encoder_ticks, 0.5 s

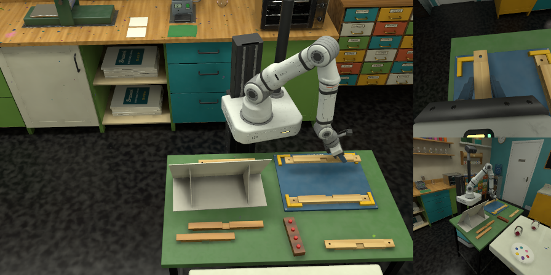R joints -37 36 138 133 30 8, 359 334 86, 12 56 -82, 98 -21 0, 35. Torso joints 610. Base. Camera 1459 -579 1470, -70 16 -70, 23 97 -1
1622,2455,3616,3556,2394,2141,35,610,0,0,2048

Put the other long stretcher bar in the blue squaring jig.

1551,2501,3669,3722,2467,2026,20,610,0,0,2048
